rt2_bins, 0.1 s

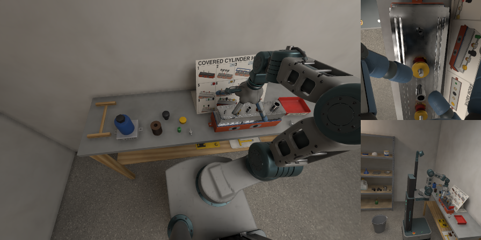R 364 -203 153, 6 -2 -100, 66 -75 6, 35, tips 0 -27 128, 124 0 138, 0 27 127, -124 0 139. Base. Head -10 58. Camera 6 152 697, 52 -9 -85, -17 -99 0

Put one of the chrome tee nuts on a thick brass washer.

0 128 128 130 130 133 128 199 128 128 128 128 128 128 128 128 128 128 128 128 128 128 128 128 128
